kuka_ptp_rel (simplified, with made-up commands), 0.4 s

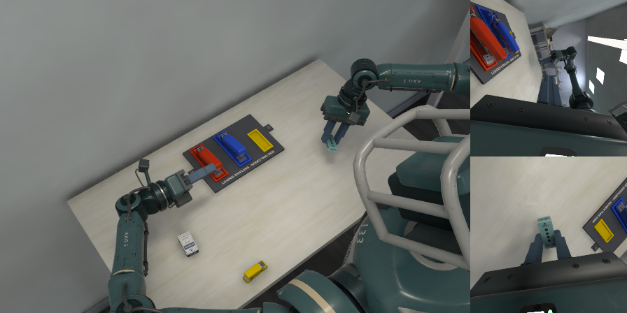R joints 88 60 -92 107 -77 73 -104, 440 -211 71, -1 34 -94, 53 80 28, 24. L joints 78 52 -97 80 1 63 -44, 507 132 148, -3 -100 -5, -44 -3 90, 0. Torso joints 256. Base. Camera -68 467 1124, 47 -34 -81, -59 -81 -1

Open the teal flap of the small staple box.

R: PTP_REL {A1 -0.78, A2 1.20, A3 -0.13, A4 0.29, A5 8.07, A6 -7.15, A7 17.03}
R: GRIP(22.9)
L: PTP_REL {A1 1.46, A2 0.50, A3 -4.40, A4 5.63, A5 5.48, A6 -4.31, A7 13.52}
L: GRIP(0.4)
